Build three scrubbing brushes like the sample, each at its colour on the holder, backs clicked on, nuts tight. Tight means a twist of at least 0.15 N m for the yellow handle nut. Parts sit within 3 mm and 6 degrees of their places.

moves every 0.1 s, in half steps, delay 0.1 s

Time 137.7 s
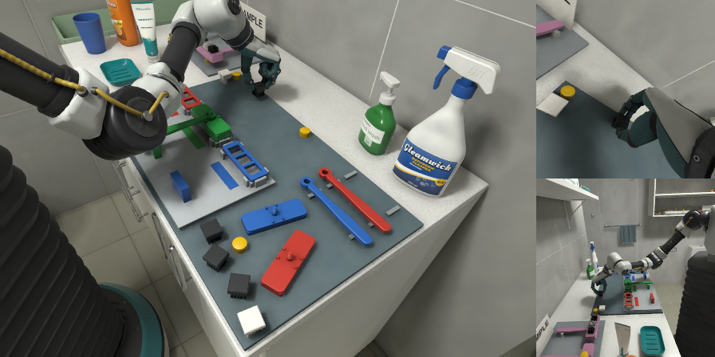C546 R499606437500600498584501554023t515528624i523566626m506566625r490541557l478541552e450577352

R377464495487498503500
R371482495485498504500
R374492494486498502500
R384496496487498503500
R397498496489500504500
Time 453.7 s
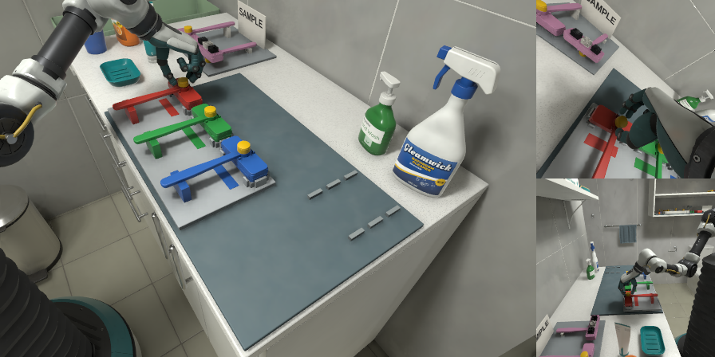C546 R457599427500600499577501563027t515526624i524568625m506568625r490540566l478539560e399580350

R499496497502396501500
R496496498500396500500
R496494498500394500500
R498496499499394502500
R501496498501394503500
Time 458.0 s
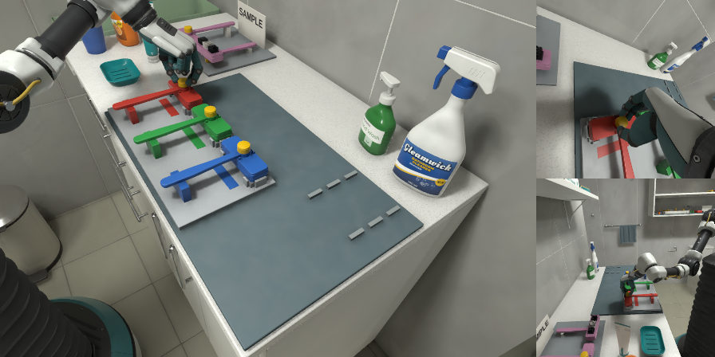C546 R457599428499600500599501485016t514530624i523562625m505562625r490542556l478541551e395572361

R496500498498586499500
R498500499498578499500
R496500498498564499500
R496500498500548500500
R496500498500528500500
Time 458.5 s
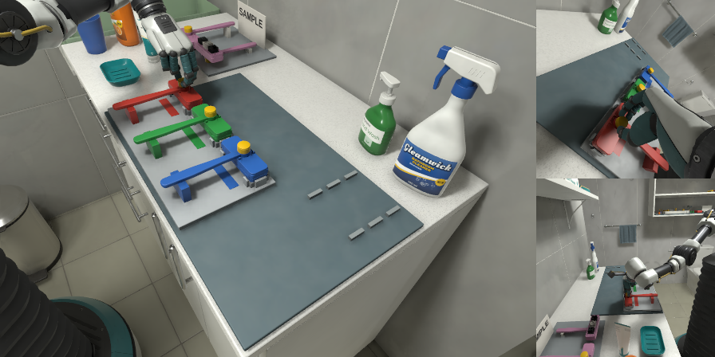C546 R457599428500600500567500426016t514531624i523562625m505562625r490542556l478541551e401552375

Rt504517495r500501499l500501500
hold
hold
Rt502510497i499496499m500495498
Rt500501500i500499500m500499500l500499500
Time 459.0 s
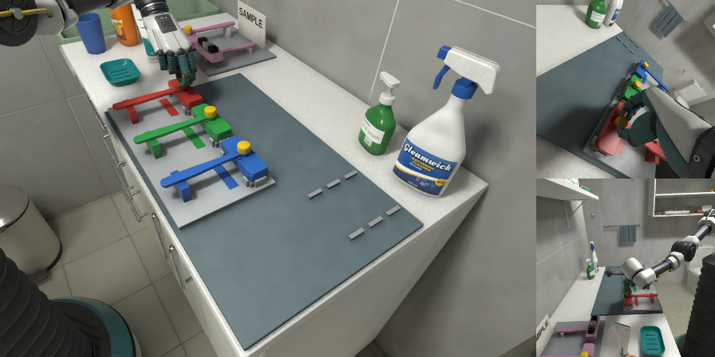C546 R457599428500600500561500421017t514530624i523563625m505563625r490543556l478542551e402545378

Rt499498500i500502500m500502500r500499500
Rt499496500i500504500m500504500
hold
Rt500498500i500502500
Rm500502500r500499502l501500501
Rt501499500i500501500r500499506l501499503
R497496496500502500500m501501500r500499505l501499506
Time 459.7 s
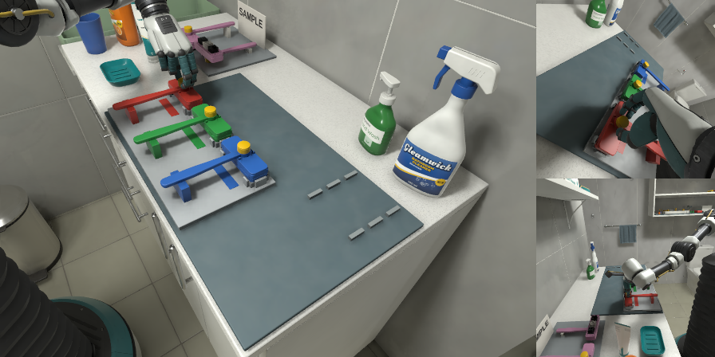C546 R457600428500600500561500421025t514526624i523566625m505567625r490542556l478541551e402546378

Rm501501500l501499505
R496494498502494501500i500501500r500500502
R496492498502478501500r500500502l500500502
R496492498500458500500r500500502l500500502
R496492498500438500500r500500502
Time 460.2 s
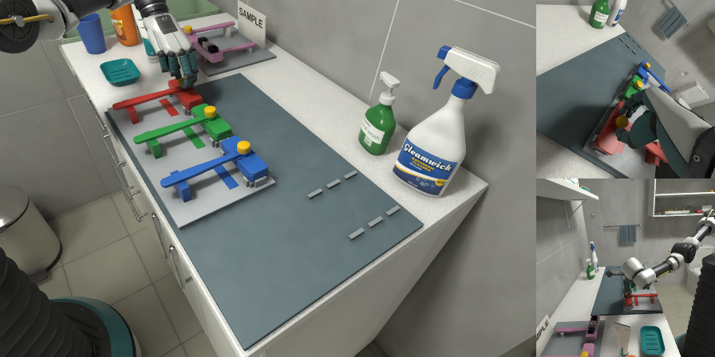C546 R457599428499600500565501424027t514526624i523568625m506568625r490541562l479540557e402549376

R495496497500424500500r500500502
R495498496501412498500r500500502l501500501
R497496496501402498500
R498496499500396500500r500499501
R498496499500394500500
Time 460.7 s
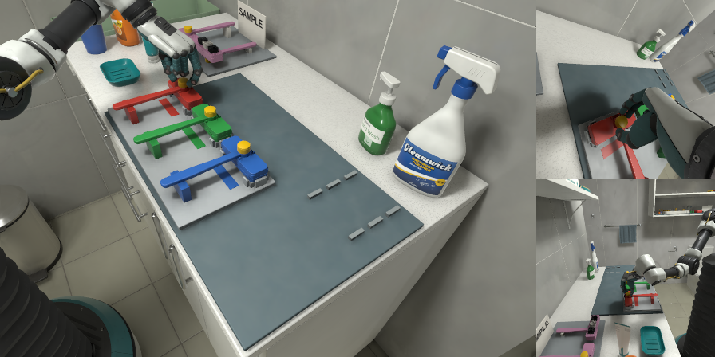C546 R457599427499600500599501484027t514526624i523568625m506568625r490541565l479540559e395570363

R498496499500394500500
R499496497501396498500
R499496497501394498500
R496496498500394500500
R498494499502394501500
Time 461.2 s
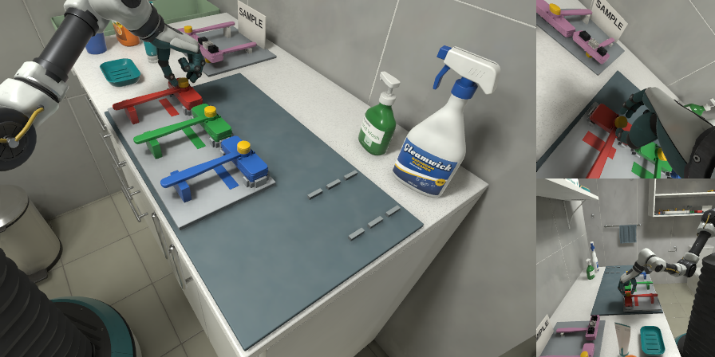C546 R457599427500600499571500570027t514526624i523568625m506568625r490540566l479540559e401581347

R498496499501396503500
R499496497499396502500
R497496496499394502500
R498496499501394503500
R498494499501396503500
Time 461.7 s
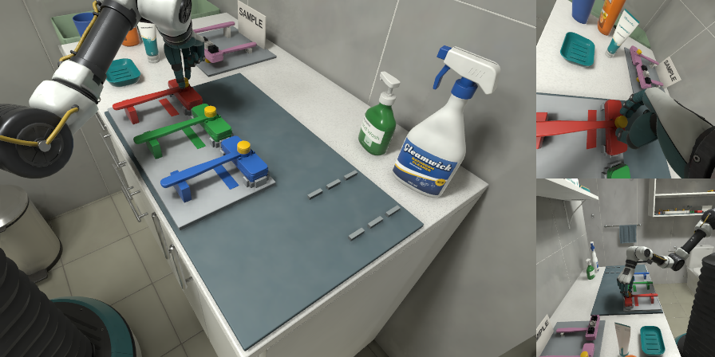C546 R457599427501600499485501599027t515526624i523568625m506568625r490540566l479540559e420575342

R498492499499406502500
R496494498500414500500
R496494498502426501500
R497494496502442501500
R497494496500460500500
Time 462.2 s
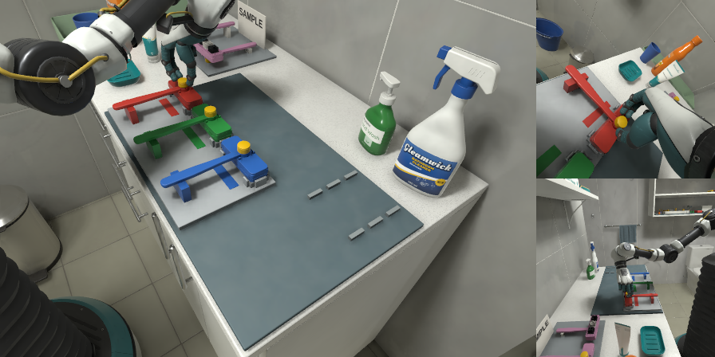C546 R457599427500600500418500558027t514526624i523568625m506568625r490540566l479540559e428557356

R497496496498480499500
hold
hold
hold
hold
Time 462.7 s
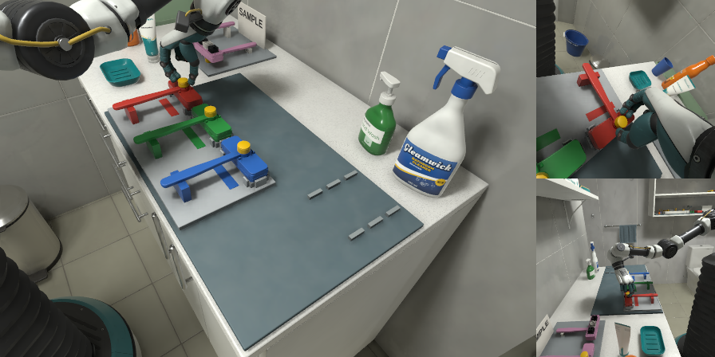C546 R457599427500600500409500542027t514526624i523568625m506568625r490540566l479540559e428549362

Rt501503500i500496500m500495500
hold
Rm500495500
R496496498t500503500i500496500m500495500
R496498498i500496500
R496500498t500498500i500498500m500499499
Rt500506498m500497498
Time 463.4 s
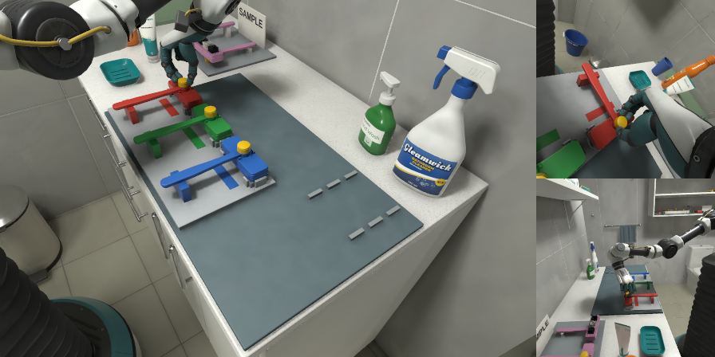C546 R457599427500600500409500542019t515529624i524563625m506563626r490540566l479540559e428549362

R497502496500502500500t501514496i499495498m499494497r500500497l500500497
R497502496500516500500t502520494i499493497m499491497
R497500496500534500500t502518495i499492497r500500497
R496500498500556500500r500500497l501500498
R496502498500574500500l501501498
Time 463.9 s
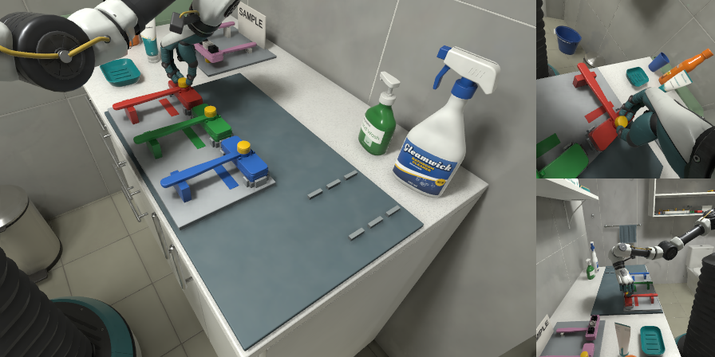C546 R457599427500600500415500552016t515531623i524562625m506562625r490540563l479540557e428554359

R496502498500588500500r500500497l501501498
R495502497500598500500i498492498r500500497l500500498
R495502497500604500500
R494502499501606498500r500501498l500500498
R496502500501608498500
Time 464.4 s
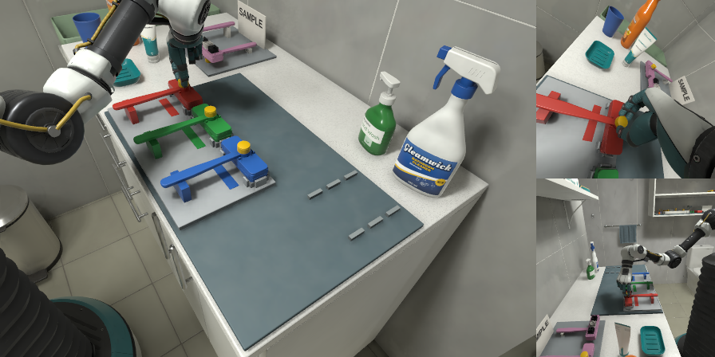C546 R457599427500600500475500597016t515531624i524562625m506562625r490540559l479540554e422573342

R496502500500608500500
R496502500500606500500r500501499l500501499
R496502500498606499500
R496502500498608499500
R496502500498606499500r499501499l500501499
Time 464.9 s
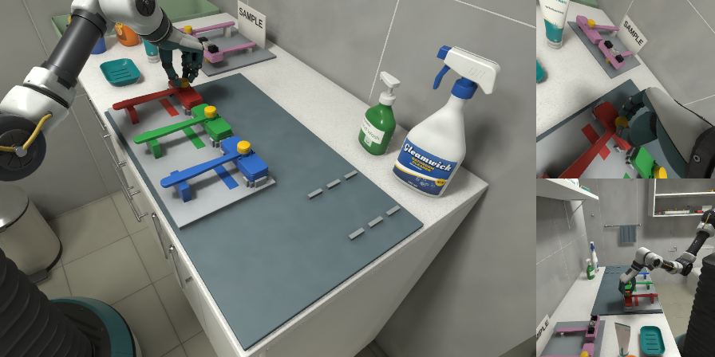C546 R457599427500600500564500577016t515531624i523562625m506562625r490541557l479541552e404581346

R496502500498606499500
R496502500498606499500
R496502500498606499500
R496502500498606499500
R496502500498600499500
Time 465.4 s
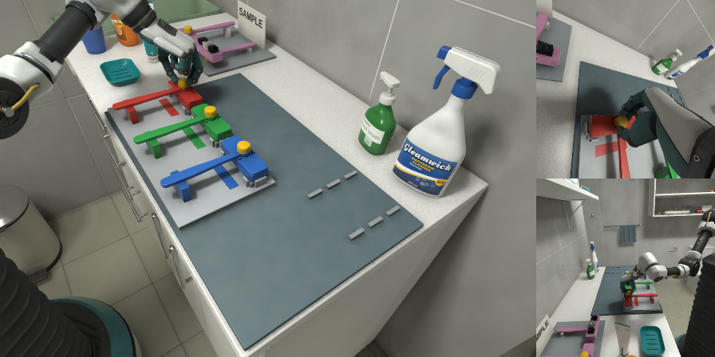C546 R457599427499600500600501495016t515531624i523562625m506562625r490542556l478542551e395572361

R496500500498588499500
R496500500500578500500
R496500498500562500500
R496500498500548500500
R496500498500528500500
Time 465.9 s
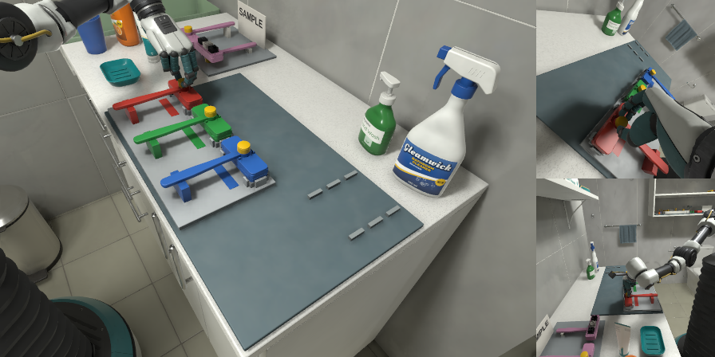C546 R457599428500600500570500428016t514531624i523562625m506562625r490542556l478542551e401552375

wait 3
Rt501509498i499495499m500495498r500501500
Rt500501500i500499500m500499500r500501500
Rt500498500i500502500m500502500r500499500
Rt500496500i500504500m500504500r500499500
hold
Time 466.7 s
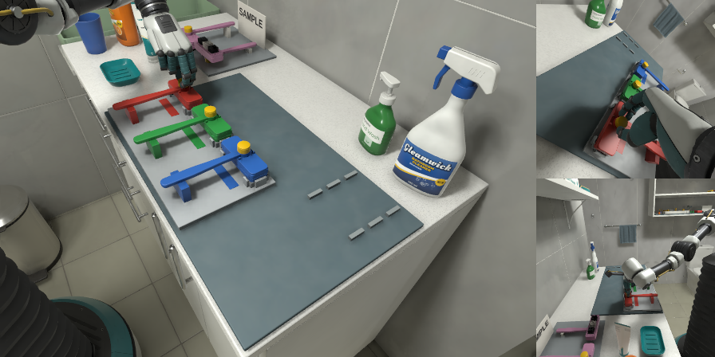C546 R457599428500600500561500420019t514529624i524563625m506563625r490542556l478542551e402545378

hold
Ri500501500m500502500r500499502l500499502
Rt501500500i500501500r500499503l500499503
Rt501499500i500501500m501502500r500499507l501498506
Ri500501500l500499504
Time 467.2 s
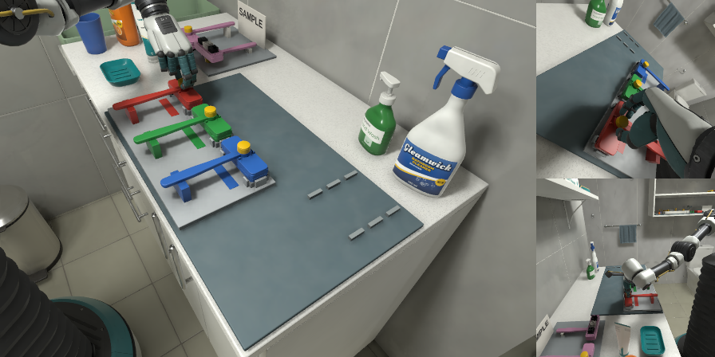C546 R457600428500600500561500420026t514526624i523567625m506567625r490540559l478541553e402545378

R496496498500494500500i500501500l500500503
R496492498500478500500t500500501r500500502l500500502
R497492496500458500500r500500502
R497494496500440500500r500500502
R496496498500426500500r500500502l501500501
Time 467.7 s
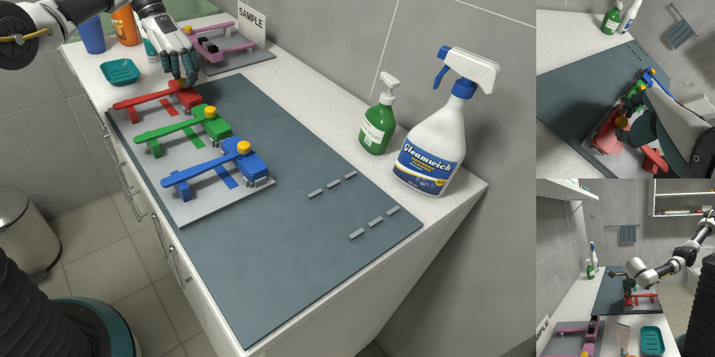C546 R457599428499600500575500434028t515525625i524568625m507568625r490540565l478540558e400553375

R496496498500410500500
R496496498500400500500
R497496496501396498500l500499501
R497496496503394499500
R497496496502394501500
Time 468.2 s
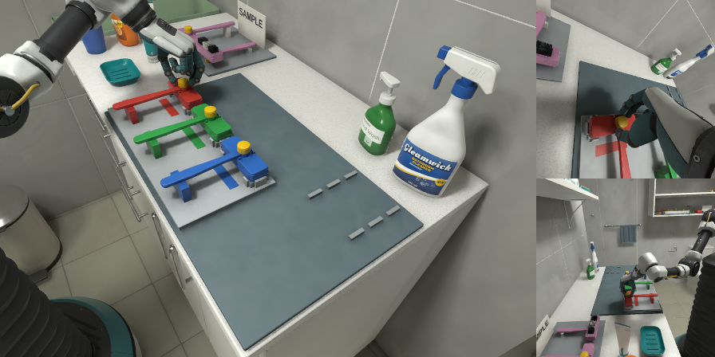C546 R457599427500600499599500512028t515526625i524568625m507568625r490540566l479539559e395574360

R498496499500394500500
R498496499500396500500
R498496499500396500500
R498494499502394501500
R498496499502394501500
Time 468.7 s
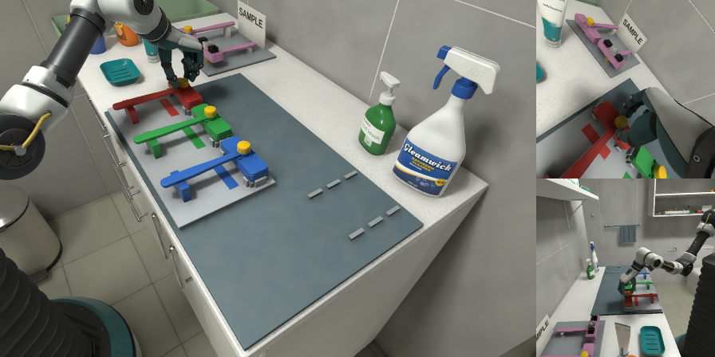C546 R457599427501600499550500587028t515526625i524568625m507568625r490540566l479539560e405581345

R499496497500394500500
R499494497499394502500
R498494499501394503500
R498494499501396503500
R498494499499404502500
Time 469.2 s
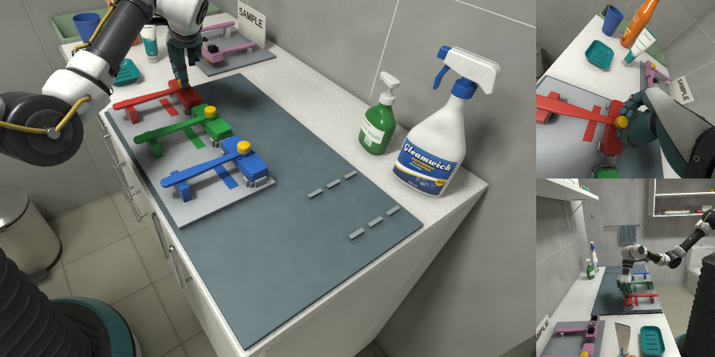C546 R457599427501600500459500591028t515526625i524568625m507568625r490540566l479539560e423572343

R498492499499414502500
R496494498500426500500
R496494498502444501500
R497494496500460500500
R497494496500480500500
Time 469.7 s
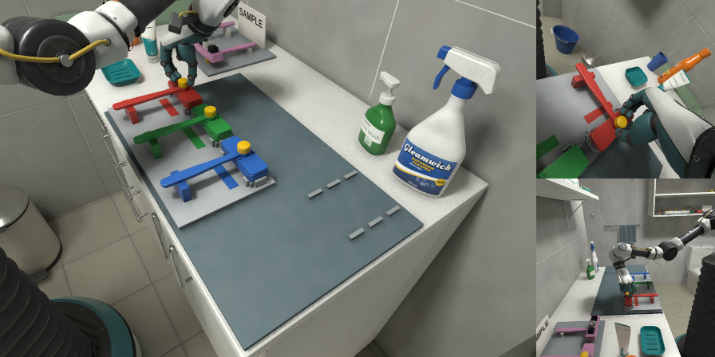C546 R457599428500600501412500547028t515526625i524568625m507568625r490540566l479539560e428554359

hold
hold
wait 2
Rt500506500i500495500m500495500
hold
Rt500506500i500495500m500495500
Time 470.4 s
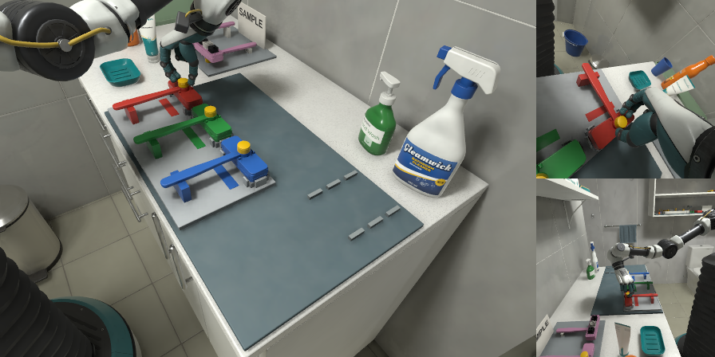C546 R457599427500600500409500542026t515527625i524567625m507568625r490540566l479539560e428550362

R496498498t500502499i500499500m500499500
Rt501509497i500497499m500497498r500500499l500500499
R496500498t502516495i499493498m499493497r500500497l501500497
R496502498t502521493i499491497m499491496
R496502498498502499500r500500497
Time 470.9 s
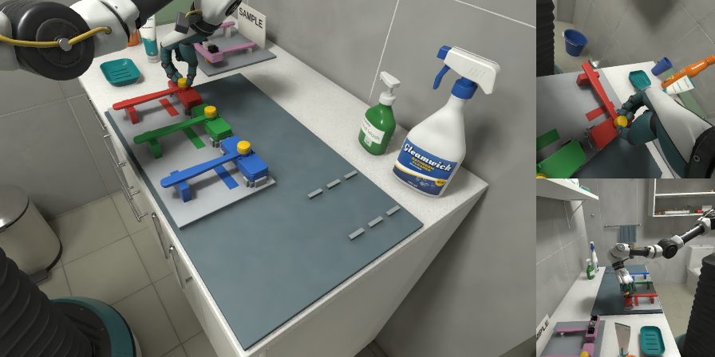C546 R458599427500600500409500542017t515531624i524564625m506563625r490540564l479539558e428549362

R495502497498514499500i498490497r500500497l501501497
R495502497500532500500
R496502498500554500500r500500497
R496502498500572500500r500500497l500500498
R495502497500586500500
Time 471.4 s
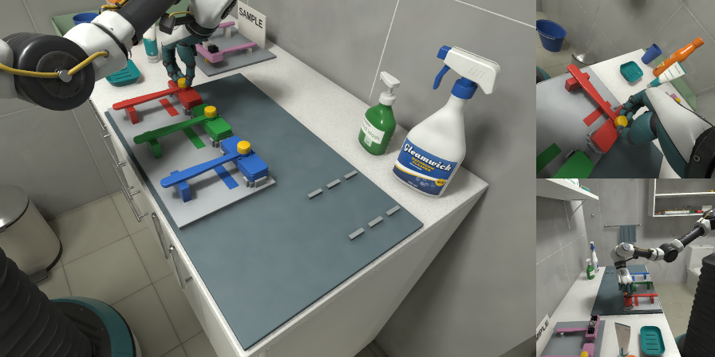C546 R457599427500600500425501566016t515532624i524563625m506562624r490540560l479540554e428558356

R495504497500596500500r500501497l500500498
R496504500500604500500
R496502500500604500500
R496502500500606500500m500493498r500501499l500501499
R496504500500608500500
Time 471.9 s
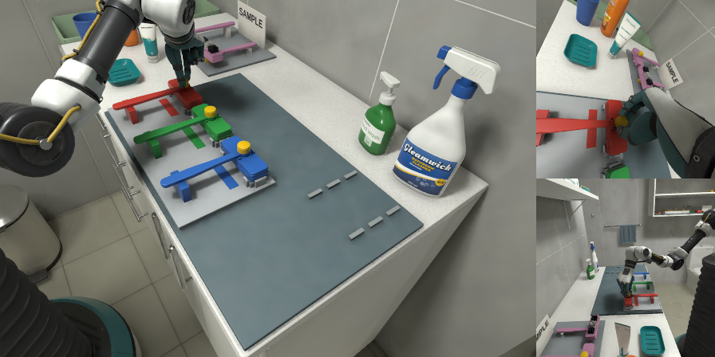C546 R457599427500600500501500600016t514532624i524563625m506563624r490541557l479540552e420576341

R496504500498608499500
R497504501498606499500r499501499l500501499
R497504501498606499500
R497504501498608499500
R497504501498606499500
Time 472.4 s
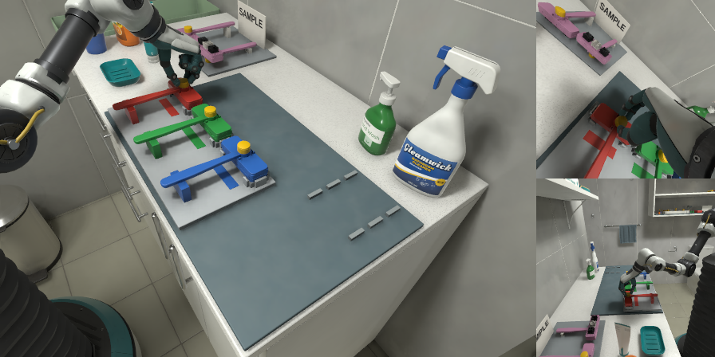C546 R457599427499600500581501558016t514532624i524563625m506563625r490542556l478542551e401581348

R497504501498606499500
R497502501498606499500
R497502501498608499500
R498502499498600499500
R498502499498588499500
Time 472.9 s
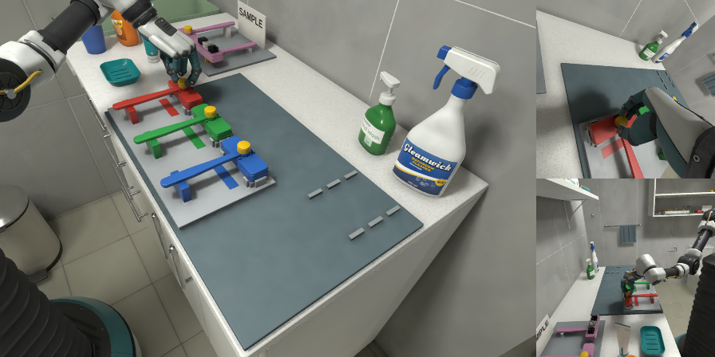C546 R457599428499600501595501469016t514532624i524563625m506563625r490542556l478542551e396569364

R499502497498578499500
R497502496498566499500
R497502496500550500500t505519494m500491497r500501500
R497502496499530502500
hold
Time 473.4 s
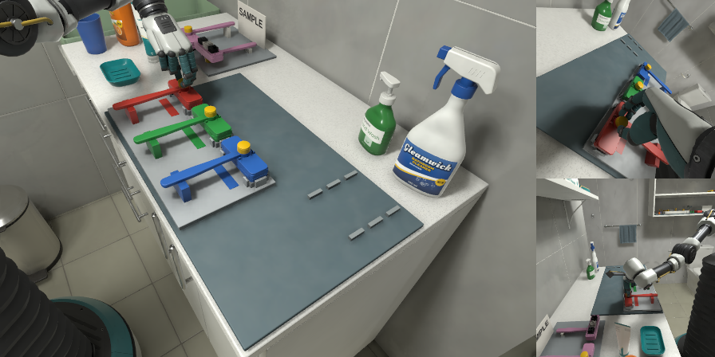C546 R457599428500600500563500422016t514532624i523562625m506563625r490542556l478542551e401549377

R497502496500504500500
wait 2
Rt503512497i499494498m500495498
Rt500502500i500499500m500499500
Rt500498500i500502500m500502500
Rt500497500i500504500m500504500
Rt501496500i500504500m500504500
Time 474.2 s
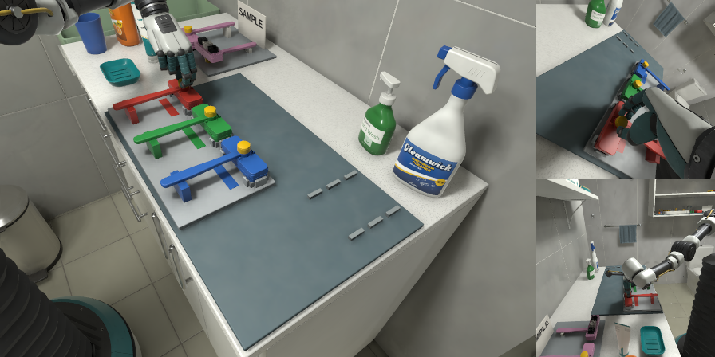C546 R457599428500600500560500420019t514530625i524563625m506564625r490543556l478542551e402545378

Ri500503500m500503500
Ri500501500m500501500r500500501l500500501
Ri500501500r500499502l500498504
Rt500499500r500498506l501497504
Rr500499504l500499504
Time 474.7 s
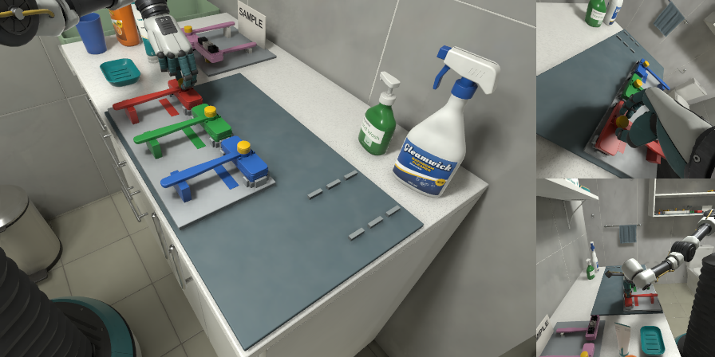C546 R457600428500600500560500420026t515526625i524567625m506568625r490542557l478541552e402546378

R496494498500496500500m500501500l500500502
R496492498500484500500r500500502l500500502
R496492498500468500500
R497492496500446500500r500500502l501500502
R497494496500430500500r500500502
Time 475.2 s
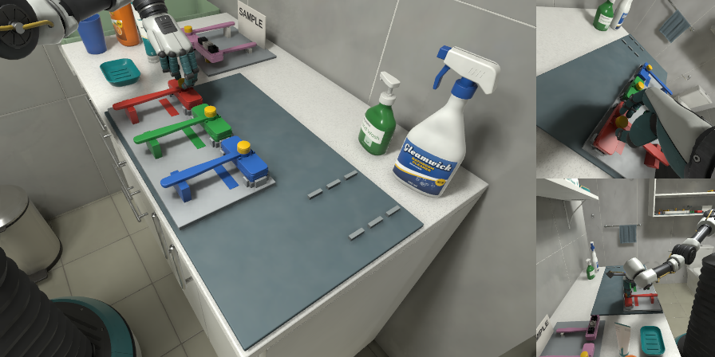C546 R457600428499600500569500428028t514526624i524568625m506569625r490541562l478539556e401552375

R497496496500418500500r500500502l501500502
R496496498500412500500r500500502l500500502
R496496498500408500500
R498496499501408498500r500499501l500500501
R498496499501412498500r500499501
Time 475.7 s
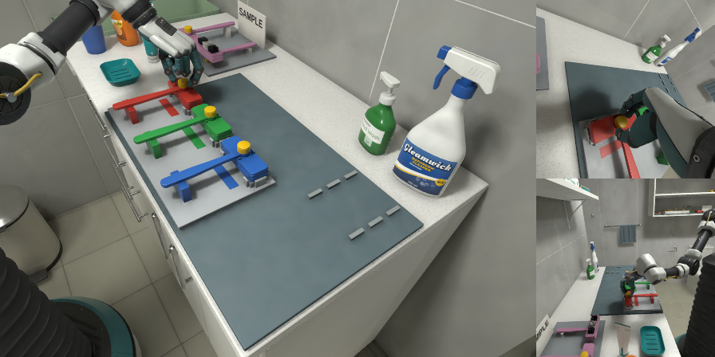C546 R457599428499600499600501491028t514526624i524568625m506569625r490541565l478539559e395572362

R496496498500418500500
R497496496500438500500
R496496498502460501500
R498496499500482500500
R498496499500494500500
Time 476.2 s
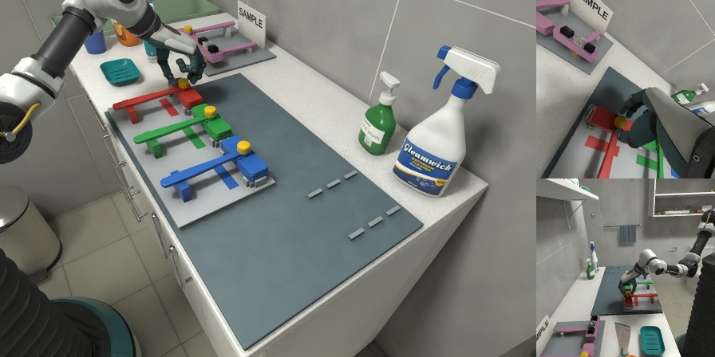C546 R457599427500600500586501550028t514526624i524568625m506569625r490540566l478539559e398580351

hold
hold
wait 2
Rt501502500m500499500
R496496498501500498500t501506500i500496500m500495500
hold
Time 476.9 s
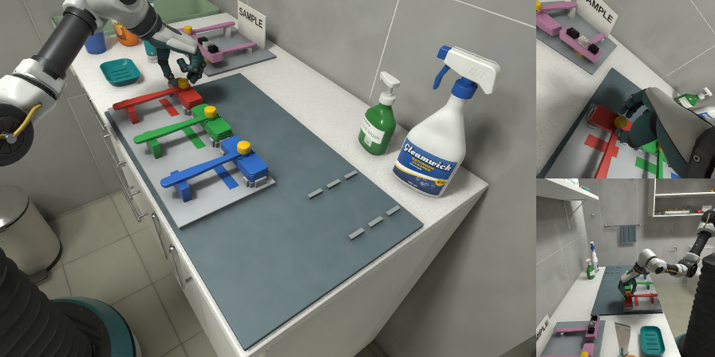C546 R457599427499600499585501553027t515526624i524568625m506569625r490540566l478539559e398580351

Rt500505500i500496500m501495500
Rt500499500i500496500m501495500
R496500498t500504499i500499500m500499500
Rt501512497i499496499m499496498r500500498l501500498
R496502500t502521493i499493497m499494496r500500497
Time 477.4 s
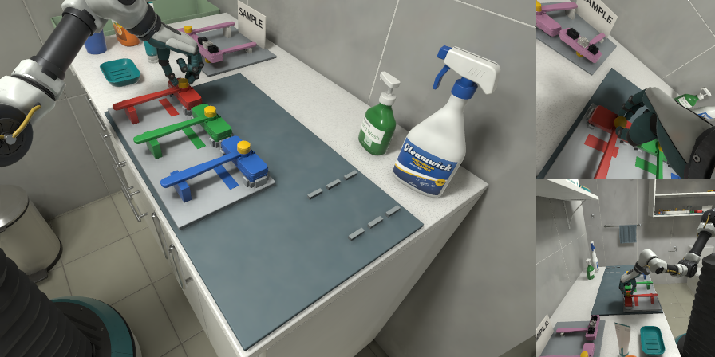C546 R457599427500600500585500553019t515529625i524563625m507563626r490540566l478539559e398580350

R496502500500502500500t502521493i499492497m500492496l501500497
R498502499500514500500i499491497m500491497r500500497
R498502499500530500500r500500497l501500498
R497502501500554500500l500500498
R497502501500576500500r500500497l500500498
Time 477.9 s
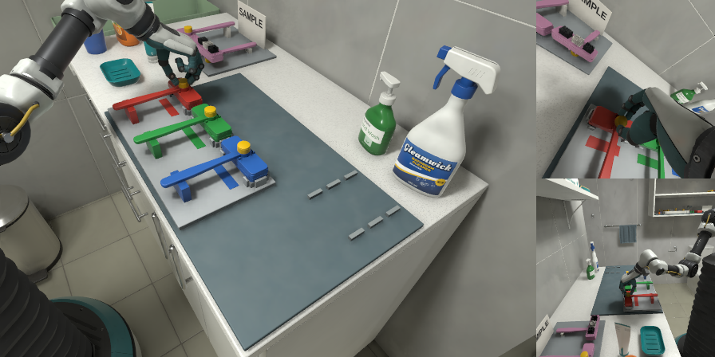C546 R457599427500600500590500544016t515532624i524563625m506563625r490540562l479539556e397579352

R497502501500592500500
R497502501498596499500r500501497l500501498
R497502501498594499500
R498502499498590499500
R498500499500570500500t504519493r500501498l500501498
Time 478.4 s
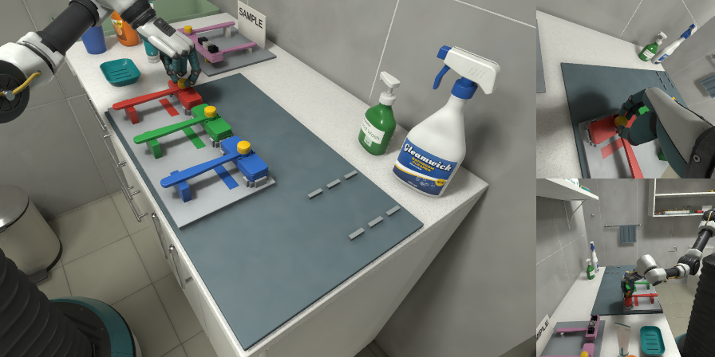C546 R457599428500600500595500470016t514532624i524563625m506563625r490541558l479540553e396568365

R499500497500546500500
R497500496500524500500
Rt505519494r499502499l500501499
hold
hold
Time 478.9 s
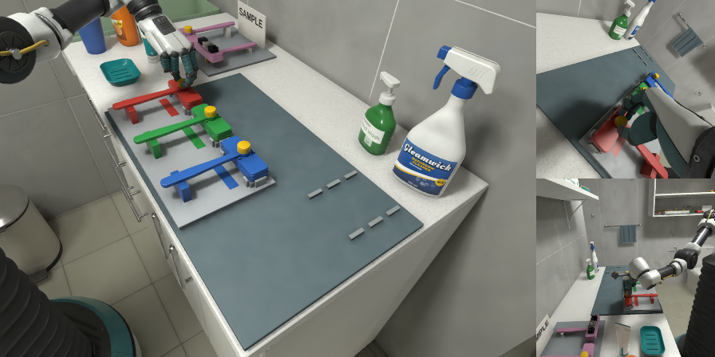C546 R457599428501600500578500438016t514532624i524563625m506563625r490542556l478541551e399558372

Rt502510497i499495499m500495498
Rt499500500i500499500m500501500r501499500l500499500
R498502499t499498500i500502500m500502500
Rt500496500i500504500m500504500
Rt501493500i500508500m500507500r500499502l501500501
Rt501492500i499508500m500507500r499499504l501499503
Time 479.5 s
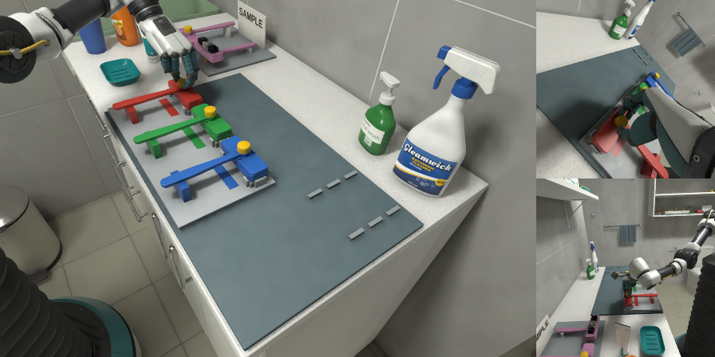C546 R457600428500600500578500438021t514529624i525565625m506565625r491542556l478541551e399557372

Rt501495500i499503500m500504500l501498506
Rr500499507
Rr500499505
Rr500500504l500500502
R496494498500492500500r500500502l500500502
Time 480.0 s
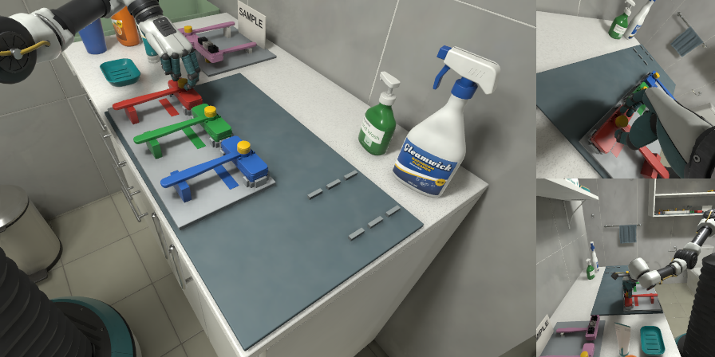C546 R457600428500600500578500438034t515522624i524570625m506571625r490540563l479539557e399558372

R496490498500476500500r500500502
R496490498500448500500l500500502
R497492496500420500500
R497494496500402500500
R499494497500396500500l501500500
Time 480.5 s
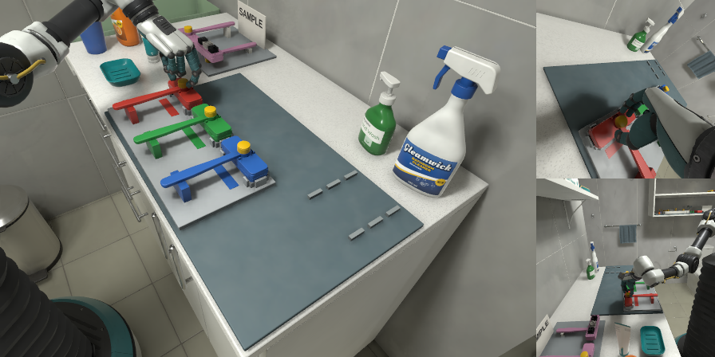C546 R457599428500600500595500468034t515522624i524570625m506571625r490540566l478539559e396567366

R499496497501408498500
R498496499501432498500
R496496498500460500500
R496494500500482500500
hold
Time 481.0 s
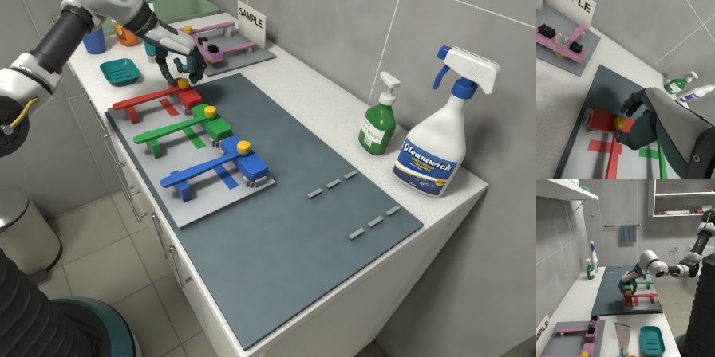C546 R457599427500600500593500535034t515522624i524570625m506571625r490540566l479539559e396578353

hold
hold
R499498497
hold
hold
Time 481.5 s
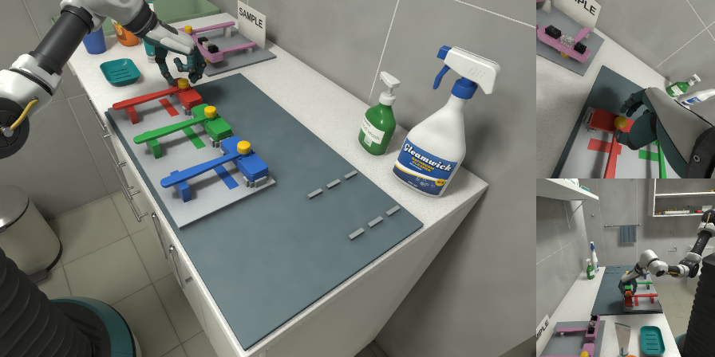C546 R457599427500600500593500537034t515522624i524570625m506571625r490540566l479539559e396578353

hold
R498502499t500511500i500490500m500489500
R498508499t500508499i500497500m500496499r500500499
Rt500503500i500497500m500497500r500500501
Rt500501500i500499500m500499500
Rt501515496i499491498m500492498r500500499l500500499
